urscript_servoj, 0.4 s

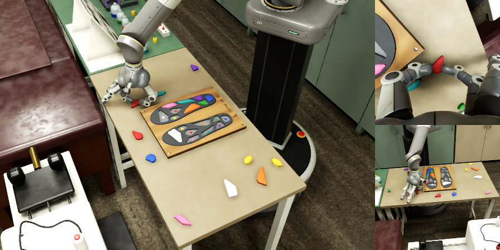R joints 14 60 -31 98 40 38 -13, 503 -356 9, 2 -6 -100, 31 -95 6, 20, tips 0 -24 158, 30 118 162, 0 20 160, -30 118 162. Torso joints 819. Base. Camera 1303 375 986, -59 -37 -72, -52 85 -1
servoj([0.2404, 1.0553, -0.5469, 1.7113, 0.7039, 0.6652, -0.2183])
rq_move(221)
set_thumb([0.000, -0.024, 0.158])
set_index([0.030, 0.118, 0.162])
set_middle([0.000, 0.020, 0.160])
set_ring([-0.030, 0.118, 0.162])
set_torso([0.819])
set_base([0.000, 0.000, 0.0000])

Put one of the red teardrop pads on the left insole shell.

servoj([0.2369, 1.0466, -0.5514, 1.7161, 0.6982, 0.6700, -0.2169])
rq_move(246)
set_thumb([0.000, -0.022, 0.157])
set_index([0.030, 0.112, 0.167])
set_middle([0.000, 0.017, 0.159])
set_ring([-0.030, 0.112, 0.167])
set_base([0.000, 0.000, 0.0005])
